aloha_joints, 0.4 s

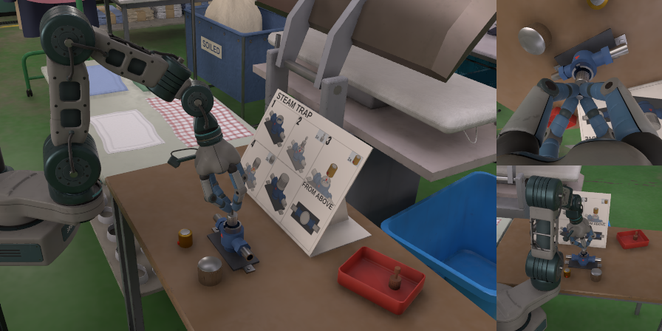R joints 17 -36 -1 130 15 37 -35, 558 -9 136, 28 -13 -95, 71 70 12, 8, tips 0 -12 157, 14 0 157, 0 15 157, -15 0 157. Torso joints 560. Base. Camera 565 -1011 799, 3 87 -49, 100 -2 2
[0.290, -0.626, -0.021, 2.272, 0.270, 0.641, -0.615, 0.05, 0.000, -0.012, 0.157, 0.014, 0.000, 0.157, 0.000, 0.015, 0.157, -0.015, 0.000, 0.157, 0.560, 0.000, 0.000, 0.000]

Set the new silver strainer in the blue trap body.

[0.279, -0.637, -0.013, 2.310, 0.294, 0.577, -0.597, 0.00, 0.000, -0.007, 0.155, 0.008, 0.001, 0.154, -0.001, 0.007, 0.153, -0.007, 0.001, 0.153, 0.560, 0.000, 0.000, 0.000]
